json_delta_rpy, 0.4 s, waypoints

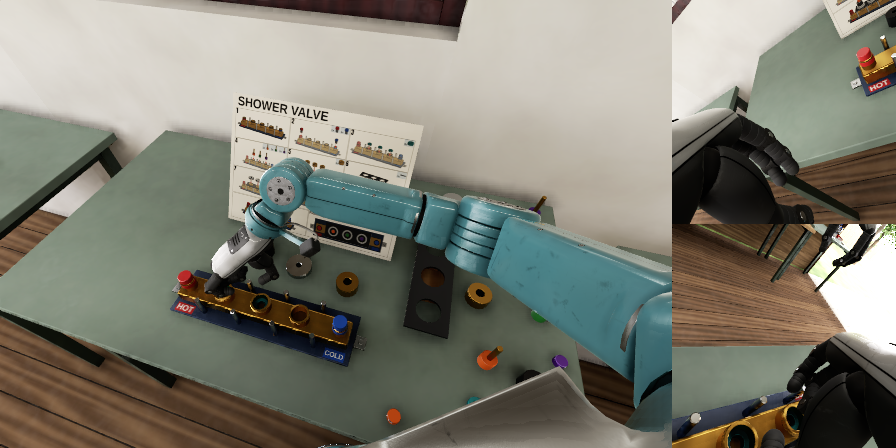R 424 35 111, -6 0 -100, -6 100 1, 26, tips 16 19 106, 17 75 107, 6 44 74. L 346 393 179, 0 0 -100, -99 15 0, 29, tips 15 -25 124, 24 -69 125, 7 -69 126. Base. Head -19 50. Camera 111 -25 622, 61 -20 -77, -32 -95 0

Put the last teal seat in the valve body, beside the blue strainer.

{"right": {"position": {"x": -97.5, "y": -110.1, "z": -5.5}, "rotation": {"roll": 0.0, "pitch": -0.9, "yaw": 17.6}, "thumb": {"thumb_x": -0.1, "thumb_y": 0.1, "thumb_z": -0.1}, "index": {"index_x": 0.0, "index_y": 0.0, "index_z": -0.1}, "middle": {"middle_x": 0.0, "middle_y": 0.0, "middle_z": 0.1}}, "left": {"position": {"x": -0.1, "y": 0.0, "z": 0.1}, "rotation": {"roll": 0.1, "pitch": 0.0, "yaw": 0.0}, "thumb": {"thumb_x": 0.2, "thumb_y": 0.0, "thumb_z": 0.0}, "index": {"index_x": 0.0, "index_y": -0.1, "index_z": 0.0}}, "base": {"forward": 0.1, "left": -0.1, "turn_left": 0.0}}
